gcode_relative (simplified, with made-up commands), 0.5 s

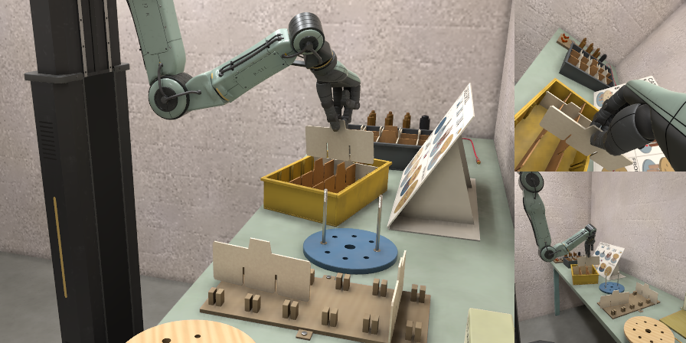R 486 207 216, 11 6 -99, 22 97 9, 0, tips 19 48 149, 30 66 150, 9 66 150, -14 52 67. Base. Camera 912 -1110 541, -42 85 -31, 90 44 0

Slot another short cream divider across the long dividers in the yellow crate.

G91 G1 X-24.8 Y58.2 Z-9.3 A0.2 B-0.5 C3.9 S0.0
